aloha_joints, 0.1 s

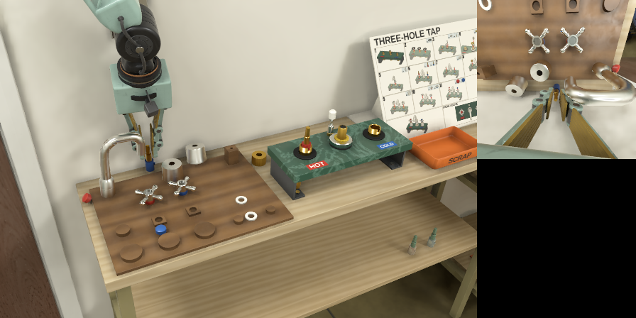R joints -23 54 97 35 24 -90, 800 405 66, 4 27 -96, -99 16 0, 18. Torso joints 212. Camera 588 -576 720, 35 74 -57, 91 -42 1
[-0.393, 0.937, 1.699, 0.610, 0.426, -1.570, 0.10, 0.212]

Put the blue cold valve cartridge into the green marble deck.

[-0.393, 0.937, 1.699, 0.609, 0.426, -1.570, 0.00, 0.212]
